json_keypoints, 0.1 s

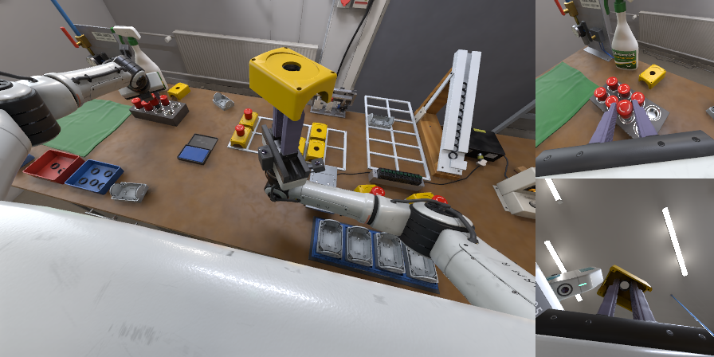R 361 35 428, 0 0 100, 87 50 0, 25. L 697 629 109, 53 48 -70, 67 -74 0, 35. Base. Head 13 57. Camera 138 15 547, 53 12 -84, 22 -98 0
{"right": {"points": [360.6, 35.0, 308.0, 341.3, 23.5, 428.0, 380.5, 46.1, 427.9]}, "left": {"points": [633.1, 571.1, 192.2, 715.3, 608.4, 108.4, 678.2, 649.5, 108.6]}, "base": [0.0, 0.0, 0.000], "head": [0.218, 1.000]}

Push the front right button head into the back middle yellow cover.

{"right": {"points": [360.3, 35.0, 307.9, 345.4, 25.9, 427.9, 375.9, 43.5, 427.9]}, "left": {"points": [621.1, 557.3, 216.0, 700.6, 593.2, 130.6, 672.2, 628.3, 130.8]}}
